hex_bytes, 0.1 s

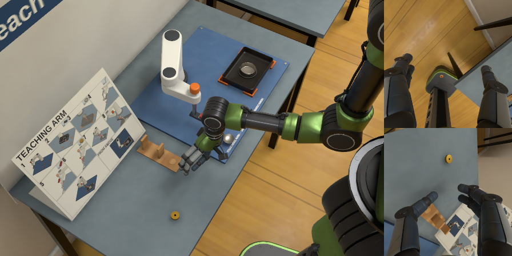R 4 1185 667, -51 76 -41, -58 -66 -49, 38, tips 0 -28 145, 12 27 146, -12 27 146. L -251 1134 198, -12 99 8, -19 -10 98, 126, tips 0 75 145, 12 -74 147, -12 -74 147. Base. Camera 2092, 1 82 57, 100 -1 0

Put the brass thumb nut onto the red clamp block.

81E84386786588A6C4B30800800800800800800800800800800800800800800800000800800800800800800800800800800800800
